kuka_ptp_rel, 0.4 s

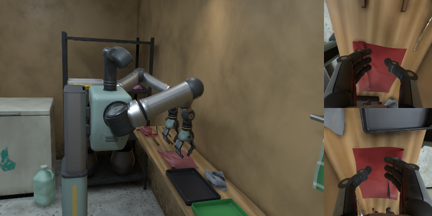R joints 115 1 -119 95 -60 23 3, 490 37 80, 0 0 -100, -100 -1 0, 29, tips 0 -24 145, 23 23 146, 0 23 146, -23 22 146. L joints 119 47 -124 114 -70 12 -26, 486 264 81, 1 0 -100, 100 1 1, 30, tips 0 24 145, 23 -23 147, 0 -23 147, -23 -23 147. Torso joints 709. Base. Camera -110 -1334 691, 30 93 -23, 95 -29 6

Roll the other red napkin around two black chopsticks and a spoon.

R: PTP_REL {A1 -2.73, A2 -1.51, A3 -3.61, A4 -9.39, A5 0.69, A6 3.89, A7 -7.17}
R: GRIP(33.2)
R: SET_thumb({thumb_x 0.0, thumb_y -2.1, thumb_z 0.1})
R: SET_index({index_x 0.0, index_y 1.4, index_z 0.1})
R: SET_middle({middle_x 0.0, middle_y 2.3, middle_z 0.1})
R: SET_ring({ring_x 0.0, ring_y 2.8, ring_z 0.1})
L: PTP_REL {A1 -4.62, A2 -6.63, A3 0.19, A4 -12.45, A5 1.44, A6 3.29, A7 -5.02}
L: GRIP(32.8)
L: SET_thumb({thumb_x 0.0, thumb_y 1.7, thumb_z 0.1})
L: SET_index({index_x 0.0, index_y -2.3, index_z 0.1})
L: SET_middle({middle_x 0.0, middle_y -1.2, middle_z 0.1})
L: SET_ring({ring_x 0.0, ring_y -2.1, ring_z 0.1})
